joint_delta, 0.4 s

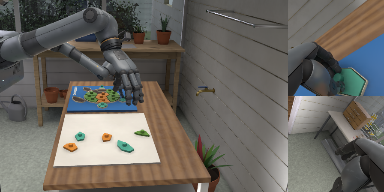R joints 92 60 -57 38 -123 85 -141, 739 -431 1230, 0 0 -100, 69 -72 0, 96, tips 17 -13 122, 29 106 123, 6 107 125, -18 107 121. L joints 23 82 -51 84 52 -29 52, 588 570 844, 2 1 -100, -94 -34 -3, 18, tips 17 -30 123, 25 -65 125, 6 -64 125, -14 -43 57. Torso joints 678. Base. Camera 871 -1325 1560, -8 93 -35, 99 10 4

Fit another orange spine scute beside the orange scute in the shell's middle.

R500500500499500500500500i500500500r500500500 L487553520580499475530520t500511500i501491500m500490500r500503509 B500500500
